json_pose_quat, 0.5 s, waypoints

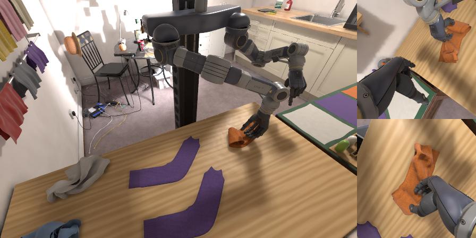R 455 36 834, -10 -77 -63, 8 63 -77, 38, tips 15 21 124, 21 73 125, 4 73 125, -13 74 122, -28 76 109. L 424 320 924, 0 0 -100, -85 52 0, 70, tips 15 12 123, 15 -103 125, 6 -43 74, -10 -40 66, -22 -39 60. Base. Camera 836 -507 1449, -67 31 -67, 44 90 -3
{"right": {"position": [0.455, 0.036, 0.834], "rotation": [0.028, -0.057, -0.902, 0.427], "gripper": 0.038, "thumb": [0.015, 0.021, 0.124], "index": [0.021, 0.073, 0.125], "middle": [0.004, 0.073, 0.125], "ring": [-0.013, 0.074, 0.122], "little": [-0.028, 0.076, 0.109]}, "left": {"position": [0.424, 0.320, 0.924], "rotation": [0.001, -0.489, 0.873, -0.001], "gripper": 0.070, "thumb": [0.015, 0.012, 0.123], "index": [0.015, -0.103, 0.125], "middle": [0.006, -0.043, 0.074], "ring": [-0.010, -0.040, 0.066], "little": [-0.022, -0.039, 0.060]}, "base": [0.000, 0.000, 0.000]}

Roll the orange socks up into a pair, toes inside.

{"right": {"position": [0.455, 0.037, 0.849], "rotation": [0.021, -0.059, -0.949, 0.307], "gripper": 0.050, "thumb": [0.015, 0.014, 0.124], "index": [0.021, 0.079, 0.125], "middle": [0.004, 0.080, 0.125], "ring": [-0.013, 0.079, 0.122], "little": [-0.028, 0.081, 0.109]}, "left": {"index": [0.015, -0.106, 0.124], "little": [-0.021, -0.039, 0.060]}}
